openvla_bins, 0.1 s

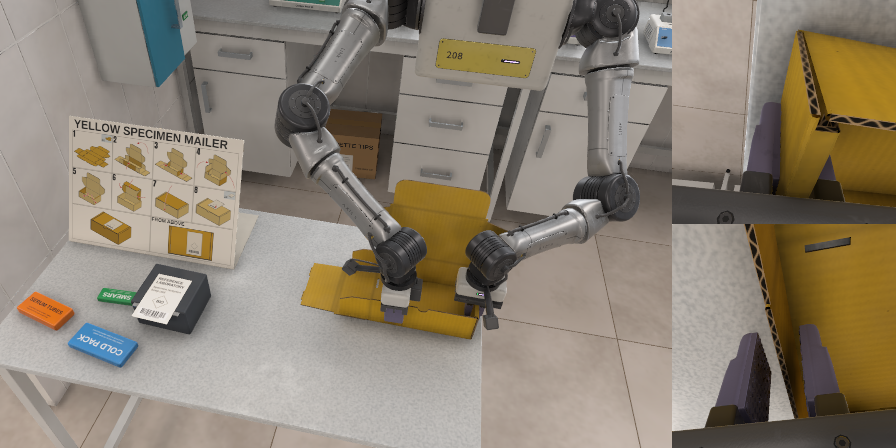R 122 179 1100, 1 73 68, 20 -67 72, 24. L 294 186 1142, -3 73 69, -98 -16 14, 9. Base. Camera 1758, 2 -73 -69

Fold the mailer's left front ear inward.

128 127 127 128 128 128 71 128 128 128 128 128 129 0 128 128 128
